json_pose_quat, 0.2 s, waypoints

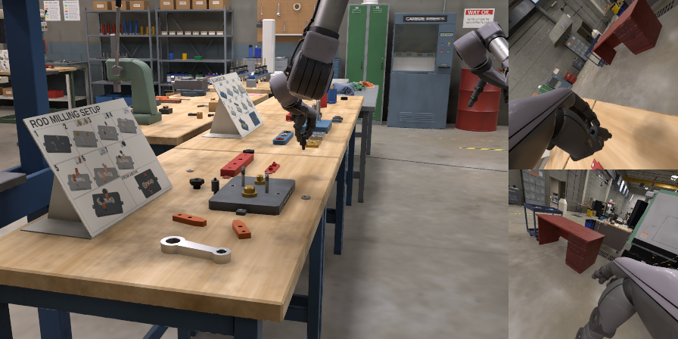R 420 -300 241, 34 -7 -94, -2 -100 7, 96, tips 15 -12 123, 26 105 124, 5 106 125, -16 106 122, -40 102 103. L 420 292 131, 32 6 -94, -67 72 -18, 14, tips 15 -31 124, 22 -61 125, 5 -59 125, -12 -42 56, -28 -39 51. Base. Camera -1192 473 440, 97 -2 -25, -2 -100 0
{"right": {"position": [0.420, -0.300, 0.241], "rotation": [0.034, 0.985, -0.002, 0.170], "gripper": 0.096, "thumb": [0.015, -0.012, 0.123], "index": [0.026, 0.105, 0.124], "middle": [0.005, 0.106, 0.125], "ring": [-0.016, 0.106, 0.122], "little": [-0.040, 0.102, 0.103]}, "left": {"position": [0.420, 0.292, 0.131], "rotation": [0.163, -0.375, 0.912, -0.034], "gripper": 0.014, "thumb": [0.015, -0.031, 0.124], "index": [0.022, -0.061, 0.125], "middle": [0.005, -0.059, 0.125], "ring": [-0.012, -0.042, 0.056], "little": [-0.028, -0.039, 0.051]}, "base": [0.000, 0.000, 0.000]}

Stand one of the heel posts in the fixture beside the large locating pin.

{"right": {"position": [0.419, -0.300, 0.241], "rotation": [0.037, 0.984, -0.003, 0.174]}, "left": {"position": [0.420, 0.292, 0.132], "gripper": 0.000, "thumb": [0.017, -0.052, 0.117], "index": [0.021, -0.050, 0.121], "middle": [0.005, -0.050, 0.121], "ring": [-0.012, -0.042, 0.057], "little": [-0.027, -0.039, 0.052]}, "base": [-0.016, 0.001, 0.022]}
